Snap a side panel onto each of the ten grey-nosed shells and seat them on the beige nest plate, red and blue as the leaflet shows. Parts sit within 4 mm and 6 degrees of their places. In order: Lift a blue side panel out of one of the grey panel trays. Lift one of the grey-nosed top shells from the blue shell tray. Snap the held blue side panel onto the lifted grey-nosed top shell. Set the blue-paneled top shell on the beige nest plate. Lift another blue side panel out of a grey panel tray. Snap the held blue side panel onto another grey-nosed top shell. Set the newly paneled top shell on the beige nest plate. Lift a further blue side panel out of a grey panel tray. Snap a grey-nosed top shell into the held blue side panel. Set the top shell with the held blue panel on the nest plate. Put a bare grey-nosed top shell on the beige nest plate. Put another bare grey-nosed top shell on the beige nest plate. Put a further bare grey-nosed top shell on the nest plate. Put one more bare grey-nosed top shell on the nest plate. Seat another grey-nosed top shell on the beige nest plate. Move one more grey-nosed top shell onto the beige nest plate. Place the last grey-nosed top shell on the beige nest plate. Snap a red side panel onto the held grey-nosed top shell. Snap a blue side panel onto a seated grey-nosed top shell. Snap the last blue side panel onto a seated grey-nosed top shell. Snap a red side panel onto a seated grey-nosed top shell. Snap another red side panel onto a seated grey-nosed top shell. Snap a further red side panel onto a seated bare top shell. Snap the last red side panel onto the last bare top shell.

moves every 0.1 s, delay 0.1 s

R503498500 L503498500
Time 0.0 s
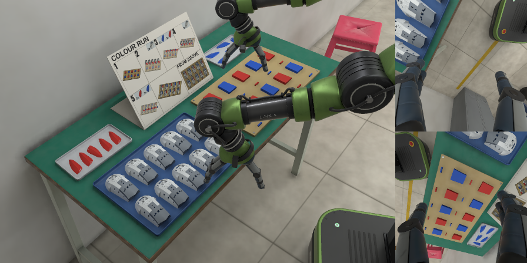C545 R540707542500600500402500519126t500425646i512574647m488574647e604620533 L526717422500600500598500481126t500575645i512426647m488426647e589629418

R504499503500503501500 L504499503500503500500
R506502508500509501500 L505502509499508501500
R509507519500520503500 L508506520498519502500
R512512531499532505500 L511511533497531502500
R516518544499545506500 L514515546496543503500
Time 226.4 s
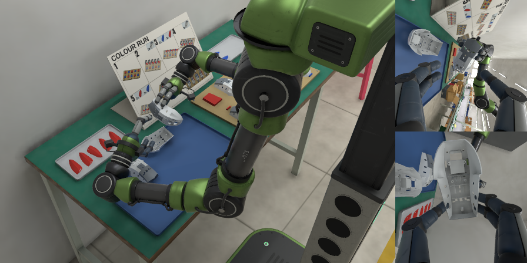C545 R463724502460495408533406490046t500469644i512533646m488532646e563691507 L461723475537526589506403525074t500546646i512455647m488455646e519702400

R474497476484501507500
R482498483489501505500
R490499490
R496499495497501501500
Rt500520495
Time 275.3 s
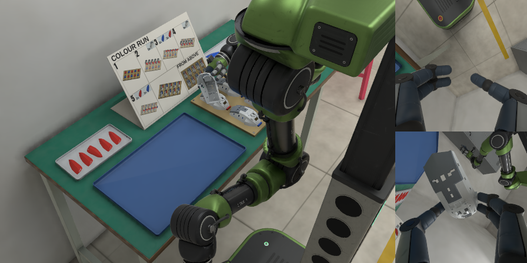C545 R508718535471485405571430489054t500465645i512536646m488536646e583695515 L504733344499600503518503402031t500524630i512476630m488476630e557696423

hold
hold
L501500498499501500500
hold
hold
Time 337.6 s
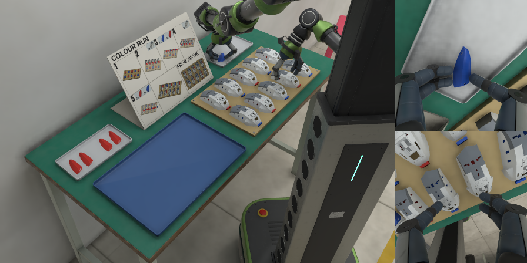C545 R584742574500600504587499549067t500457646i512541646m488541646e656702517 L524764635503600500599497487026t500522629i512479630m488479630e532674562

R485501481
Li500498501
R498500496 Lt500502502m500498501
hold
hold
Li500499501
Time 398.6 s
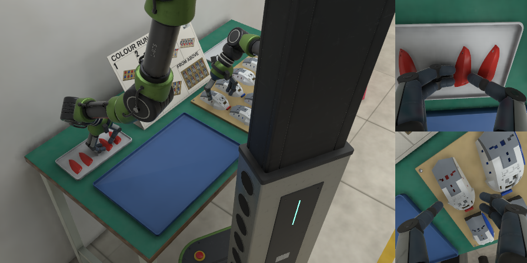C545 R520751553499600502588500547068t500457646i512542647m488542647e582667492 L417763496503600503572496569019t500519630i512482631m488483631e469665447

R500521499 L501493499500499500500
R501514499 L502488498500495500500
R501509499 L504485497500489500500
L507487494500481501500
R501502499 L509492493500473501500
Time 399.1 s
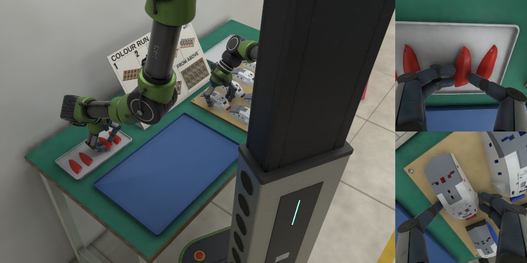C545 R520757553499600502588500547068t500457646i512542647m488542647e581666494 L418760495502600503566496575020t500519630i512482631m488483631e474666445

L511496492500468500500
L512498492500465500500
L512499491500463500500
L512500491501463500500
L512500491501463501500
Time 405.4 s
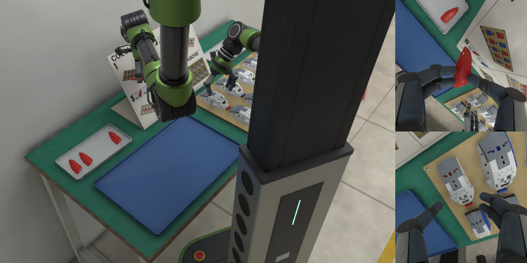C545 R520743553498600502587501550067t500457645i512542646m488541646e584667491 L452716533504598480492520598018t500518629i512483630m488483630e485667447

R500514499
R500520499
R500525500
R500528500501499500500
R500526500
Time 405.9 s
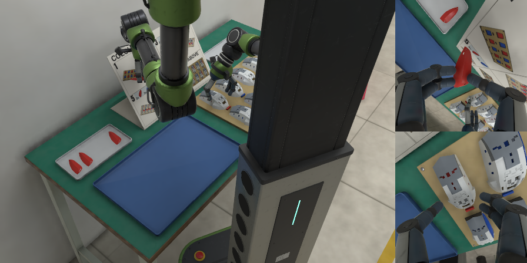C545 R520751553498600502587501550067t500457645i512542646m488541646e582666493 L451716533504598480492520598018t500518629i512483630m488483630e485667447

R501521499
R501514499
R501509500
hold
hold
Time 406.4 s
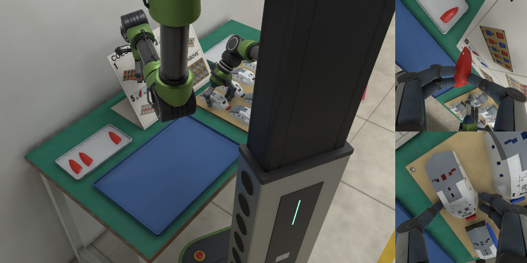C545 R520757553498600503586500550067t500457645i512542646m488541646e581666495 L451716533504598480492520598018t500518629i512483630m488483630e485667447

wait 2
Rt500504500i500496500m500496500
Rt500505500i500495500m500495500
Rt500505500i500495500m500495500
Rt500505500i500495500m500495500
Rt500506500
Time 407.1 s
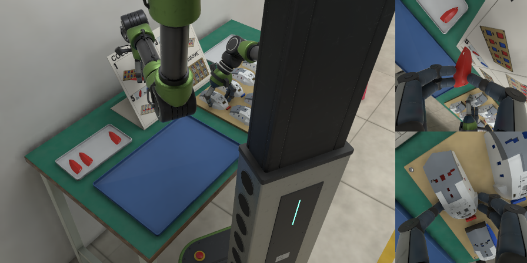C545 R520757553498600503586500550058t500462645i512538646m488537647e581666495 L452716533504598480492520598018t500518629i512483630m488483630e485667447

Rt500518496i500486498m500486498
Rt500530491i500477495m500477495
Rt500530491i500476495m500476495
Rt500527492
Rt500523494i500478496m500478496
R500500499t500521495i500480496m500480496
Rt500519496i500482497m500482497
Rt500518496i500483497m500483497
R500499499
R501498499t500518496i500484497m500484497 L501500500
R501494499 L506498505500502501500
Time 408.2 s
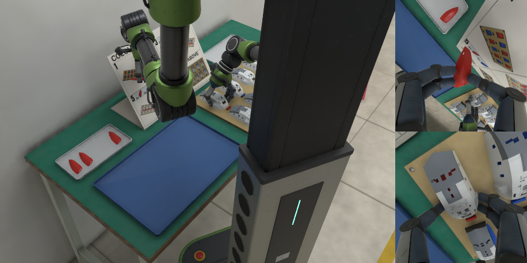C545 R520757553498600503586500550055t500464645i512537646m488536647e581666495 L452716533504598480492520598018t500518629i512483630m488483630e485667447

R501489499 L513496512499504502500
R500481499 L525492526497508503500i500501500
R500473500 L537489539496512505500
R500467502502501500500 L548487552494515507500
R500465503504501499500 L557484561493518508500
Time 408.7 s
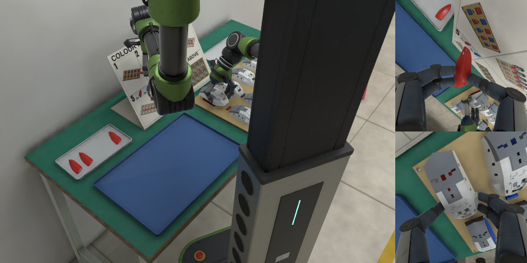C545 R520750553498600503587500550055t500464645i512537646m488536647e582667492 L461714543496597476502524597018t500518629i512483631m488483630e484665456

R500468507509502498500 L562482566493519509500
R499473511514503497500 L564481568493520509500
R498480514519505496500 L565481568493520509500
R497484517522506495500t500517497 L566482565494521509500
R496487518524506494500 L569486557495522510500
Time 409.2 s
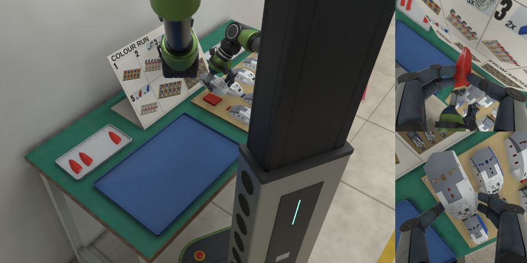C545 R519740558502598522589488545055t500464645i512537646m488536647e586667487 L484707570477592469523536591018t500518629i512483631m488483631e490655485

R496488520525506494500 L574492546496523512500
R496488520526506494500 L579500530499525514500
R496488520526506495500 L581508516501526516500
R497488520526506495500 L572516504502524515500
R496487519526506495500 L558522497502521513500
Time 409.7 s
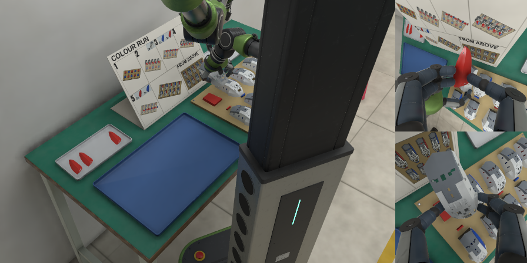C545 R518735567513585552590468530055t500464645i512537646m488536646e588668483 L512708584452585478543545578018t500518629i512483631m488483631e508641500

R496488518524506495500 L533526494502515509500
R495489516522505496500 L512527494502510505500
R495491513517503497500 L498524494
R496493509512502498500 L493518496501502501500
R497495505508501499500 L494511496
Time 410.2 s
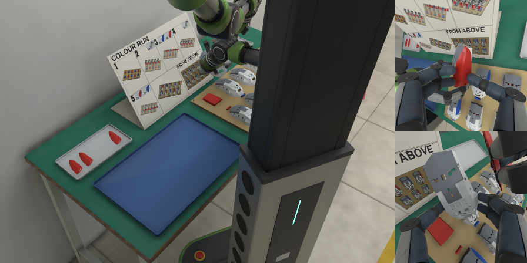C545 R517731574520567571590458514055t500464645i512537646m488536646e587668483 L519717583442580486549548572018t500518629i512483631m488483631e513639500

R499497502
hold
Rt500517497i500485498m500485498
hold
L499499499
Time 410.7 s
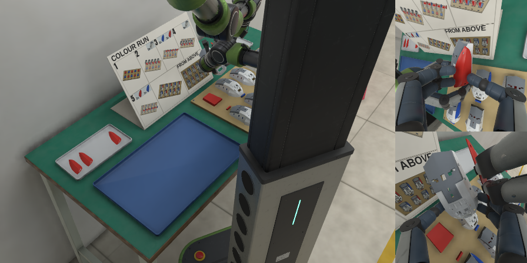C545 R517731575521564574590457512055t500464645i512537647m488536647e587668483 L519719582442580487549548573018t500518629i512483631m488483631e513640499

hold
hold
R499499498
hold
Rt500516497i500486497m500487497
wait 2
Rt500524494i500480496m500480496 L498501500499499500500
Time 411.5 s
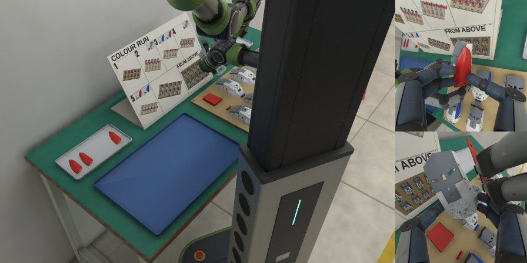C545 R517731575521564574590457512055t500464645i512536646m488536646e587668483 L518719582442580486549548573018t500518629i512483631m488483631e513639500

Rt500530491i500475494m500475494 L496504501498499499500
Rt500531491 L493507502497498499500
L491509501497498499500
Rt500529491 L490510499497498499500
L491509497
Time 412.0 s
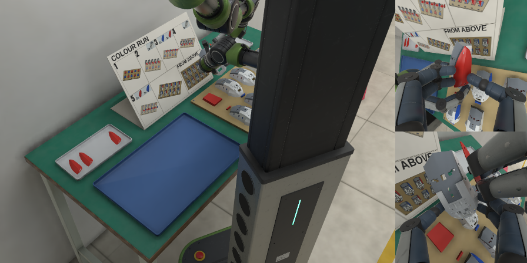C545 R517731575521564574590457512054t500465645i512536646m488536646e587668483 L516721583442580483548550572018t500518629i512483631m488483631e513634505

L492507496499499499500
Rt500528492i500476494m500477494 L493506496500499498500
L494505495
L494504496
L496502497500500501500
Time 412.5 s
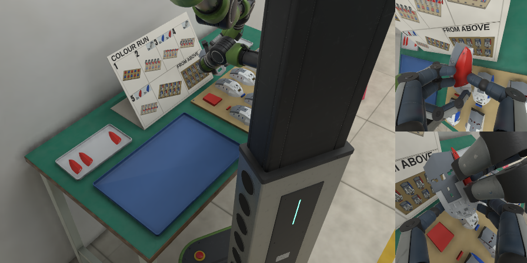C545 R516731575521564574589457512054t500464645i512535646m488535646e587668483 L515724583444581481548550572018t500518629i512483630m488483630e512634505

R500498500 L499499498
L501497499501501502500
L503496499501501502500
hold
hold
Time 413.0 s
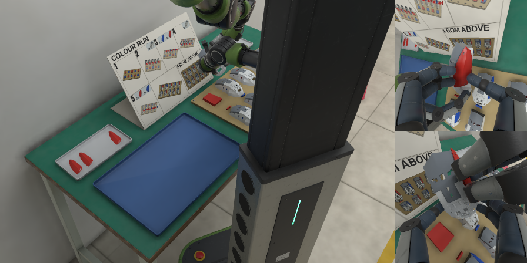C545 R516731575521564574590457512054t500464645i512535646m488535646e587668483 L515723583443580482548550572018t500518629i512483631m488483630e513633506

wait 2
L500498499
hold
Rt500525494i500480496m500481496 Lt500499500
Rt500522495i500483497m500483497 Lt500500499i500501500m500500499
Rt500520496i500484497m500485498 Lt500502500i500498500m500498500
Rt500519496i500485497 Lt500503500i500497500m500497500
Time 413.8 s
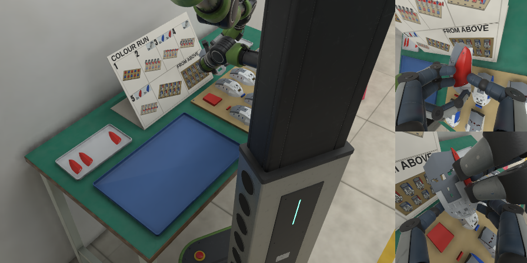C545 R517731575521564574590457512054t500464645i512536646m488535646e587668483 L515723583442580482548551572018t500519629i512483631m488483631e513633506

Rt500518497m500486498 Lt500504500i500495500m500495500
Rt500517497i500486498 Lt500504500i500494500m500494500
Li500496500m500496500
Rm500487498 Lt500502501
Rt500516497 L501497498
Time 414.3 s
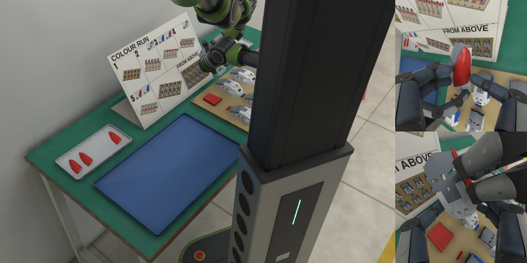C545 R516731575521564574590457512055t500464645i512536647m488535647e587668483 L515723583442580482548550572030t500524629i512477631m488477631e513633506

L503494499
R500499498499500500500 L506486500501501500500
R500500497498500500500 L507476502
R501502494495499501500 L503465503503502498500
R502504491491498502500 L493454504505503496500
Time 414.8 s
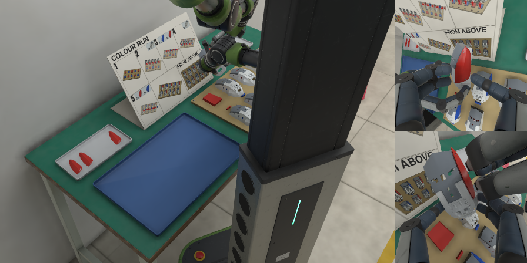C545 R517731574520566573590458513055t500464645i512536647m488535647e587668483 L517717584442580484549549572031t500524630i512476631m488476631e513636503

R502506487487496503500 L480446502507505495500
R503509483482495504500 L464437500510506493500
R503511479478494504500 L452431499512508492500
R504512477476494505500 L445428498513508491500
R503512477475493505500 L442427498514509491500
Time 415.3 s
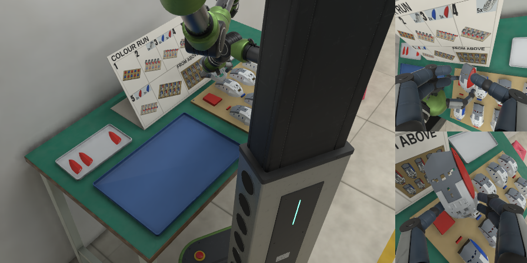C545 R518735568513582556590466528055t500464645i512536647m488535647e588668483 L505694586450587500559534573031t500524630i512476631m488476631e502651489

R504513477474493506500 L441427498514509491500
R504513477474493506500 L440427499514509491500
R505514477474493506500 L440427499514509491500
R504513478475493506500 L440427499513509491500
R504513480476494505500 L441428499513508490500
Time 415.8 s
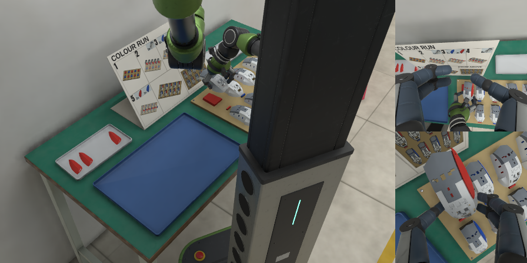C545 R520741559503597526588485545055t500464645i512536647m488535647e586667486 L483666586463590522571512570031t500524630i512476631m488476631e490655485

R504511482479495504500 L442428499514508490500
R503508487484496503500 L442428499514508490500
R502505490489497502500 L443430498514509491500
L444437496512508491500
L449453491510507492500
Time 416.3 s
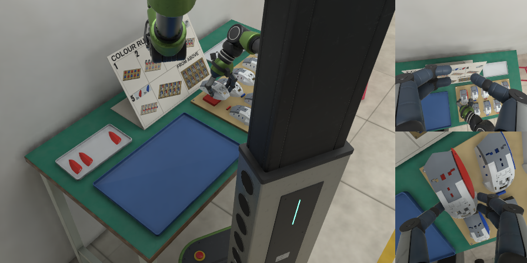C545 R521745553498600505586499551055t500464645i512536647m488535647e584667490 L461639586478588542578490561031t500524630i512476631m488476631e475650490

L456478482506506493500
L464505473502504494500
L472533464498502495500
L478554458494501496500
L482567454492500497500
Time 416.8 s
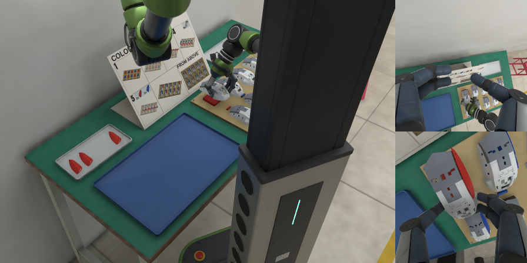C545 R520745553498600504586499551055t500464645i512536647m488535647e584667490 L447641576488588546580482557031t500524630i512476631m488476631e467653482

L484572452491500497500
L485574451491499497500
L485574451491500497500
L484575451491500497500
L484574451491500497500
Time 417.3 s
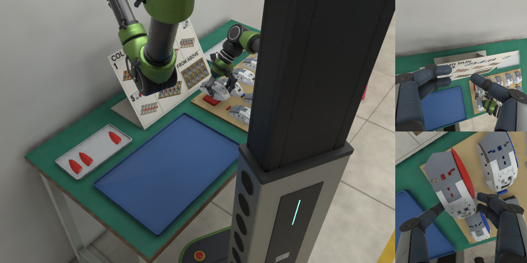C545 R521745553498600504586499551055t500464645i512536647m488535647e584667490 L441670557492593535580485559031t500524630i512476631m488476631e472662463

L484574451491499497500
L485574451491499497500
L485575451491499497500
L485575452491500497500
L484575452491500498500
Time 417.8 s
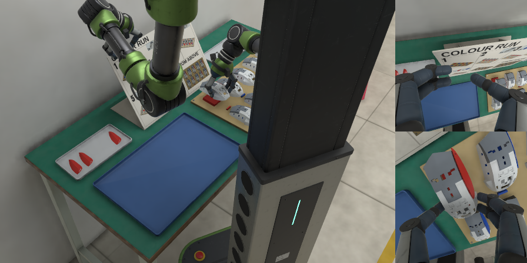C545 R520745553498600504586499551055t500464645i512536647m488535647e584667490 L435699538496597524579488561031t500524630i512476631m488476631e478666450

L484574452491500498500
L485574451491500498500
L485574451491500497500
L485574451491499497500
L485572452491499497500
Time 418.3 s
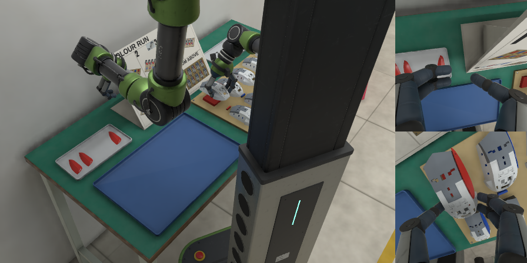C545 R520745553498600504586499551055t500464645i512536647m488535647e584667490 L428729520500599512578492562031t500524630i512476631m488476631e479667445

L486567456491499498500
L488557462492500499500
L492543471494500499500
L495529480
hold
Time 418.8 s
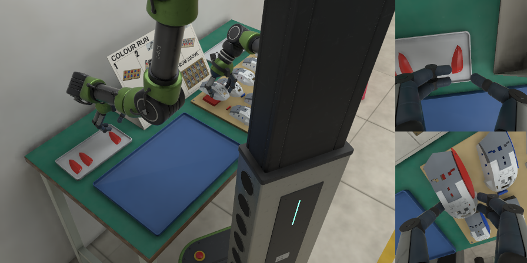C545 R520745553498600504586499551055t500464645i512536647m488535647e584667490 L424751505503600503578495563031t500524630i512476631m488476631e476666446

L499507494
hold
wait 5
R502500499
hold
hold
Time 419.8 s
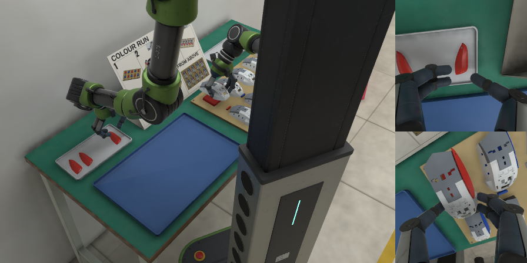C545 R521745553498600504586499551055t500464645i512536647m488535647e584667490 L424752504503600502577496563031t500524630i512476631m488476631e475666446

hold
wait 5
R501502500 L501502500t500498499i500502499m500502499
R501506500 L501505500t500497499
R501512500 L501512500t500498499
R501517499 L502517500t500498499i500502500
